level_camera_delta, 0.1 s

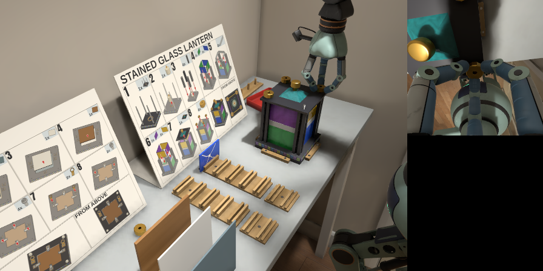R 297 434 821, 0 100 0, 97 0 26, 21, tips 0 -19 146, 16 9 146, -16 8 146. Base. Camera 1396, -2 58 81, 100 3 0

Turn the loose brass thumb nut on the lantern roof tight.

R500500500500557500485t500512495i484491491m517490490 B500500500
